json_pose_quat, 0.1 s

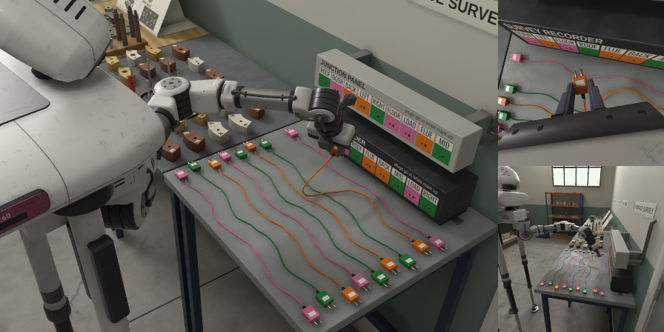R 851 -51 104, 48 14 -86, 27 -96 -1, 24. Base. Camera -122 -757 941, 54 58 -60, 73 -68 0
{"arm": {"position": [0.851, -0.051, 0.104], "rotation": [0.039, -0.956, -0.133, -0.259], "gripper": 0.024}, "base": [0.000, 0.000, 0.000]}

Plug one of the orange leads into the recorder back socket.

{"arm": {"position": [0.853, -0.091, 0.083], "rotation": [0.015, -0.965, -0.048, -0.259], "gripper": 0.000}}
